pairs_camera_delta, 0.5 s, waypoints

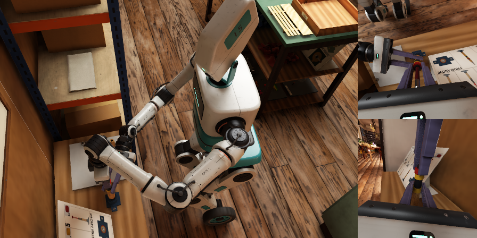R -281 281 1239, -23 87 -44, -97 -21 9, 26. L -275 239 1192, -5 59 81, 17 80 -57, 28. Base. Camera 1311, 5 -59 -81

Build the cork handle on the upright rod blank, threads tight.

R: position x=+0 y=+0 z=+0 rotation rx=+0.1 ry=+0.0 rz=+0.5 grip=-26 | L: position x=+0 y=+0 z=+0 rotation rx=-0.9 ry=+9.6 rz=+13.1 grip=+13 | base forward=+0 left=+0 turn_left=+0.0
